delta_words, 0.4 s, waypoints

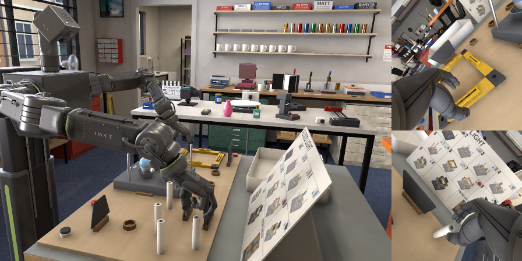R 12 366 625, 0 100 0, 100 0 -7, 28, tips 13 19 105, 20 60 105, 6 60 105, -9 34 56, -18 33 50. L -51 418 1270, 0 100 0, -97 0 26, 50, tips 12 -8 104, 20 -70 105, 5 -70 105, -8 -34 56, -18 -32 50. Base. Camera 476, 1 26 97, 100 -3 0

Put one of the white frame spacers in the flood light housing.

R left 1 down 21 open 1t500500500i500500500m500500500r500500500l500500499 L right 0 close 1t500500500i500500500m500500500r500500499l500500500 B500500500
